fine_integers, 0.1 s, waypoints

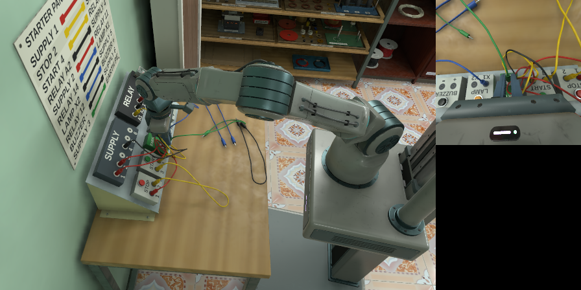R 611 14 895, -11 -2 -99, -15 99 -1, 10. Base. Camera 366 653 1692, 9 -63 -77, -98 -20 6
61135,1449,89511,2300,-30183,234,1015,0,0,0

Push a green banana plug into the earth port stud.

61468,1448,89153,2454,-30228,255,12,1,1,-1
